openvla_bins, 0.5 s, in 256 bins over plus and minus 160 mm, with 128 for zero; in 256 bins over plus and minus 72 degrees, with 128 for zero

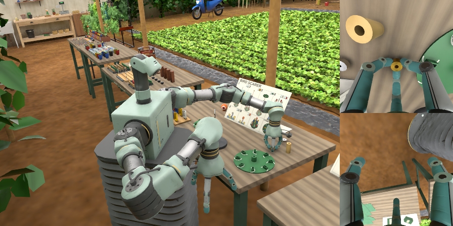R 140 267 978, 10 90 42, 30 -42 85, 142, tips 0 -82 147, 71 41 147, -71 41 147. L 587 200 1651, 8 90 42, -31 42 -85, 19, tips 0 18 146, 15 -9 146, -15 -8 146. Base. Camera 942, -9 -90 -42

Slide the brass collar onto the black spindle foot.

128 128 128 128 128 128 255 128 128 128 128 128 128 128 128 128 115 101 120 127 116 122 8 128 128 128 128 128 128 128 128 129 128 128 128
